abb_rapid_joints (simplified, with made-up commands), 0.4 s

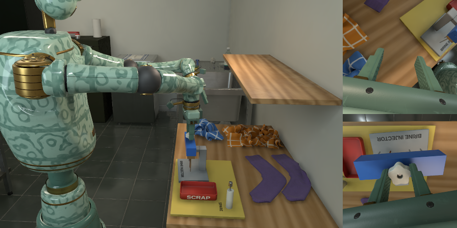R joints 90 -4 -111 51 -104 86 -153, 536 11 188, 0 0 -100, -3 100 0, 34. L joints 65 33 -45 52 -121 89 -84, 639 268 241, 28 -54 -79, -89 -46 0, 56. Torso joints 427. Base. Camera 312 -1068 696, 12 93 -35, 99 -13 0
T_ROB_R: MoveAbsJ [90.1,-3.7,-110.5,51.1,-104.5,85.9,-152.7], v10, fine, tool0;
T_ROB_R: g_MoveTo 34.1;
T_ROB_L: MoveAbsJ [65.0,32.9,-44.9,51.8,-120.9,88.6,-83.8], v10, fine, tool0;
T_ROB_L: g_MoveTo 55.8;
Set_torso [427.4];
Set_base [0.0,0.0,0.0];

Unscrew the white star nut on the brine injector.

T_ROB_R: MoveAbsJ [89.5,-3.6,-109.2,50.8,-105.9,86.8,-120.9], v20, fine, tool0;
T_ROB_R: g_MoveTo 48.1;
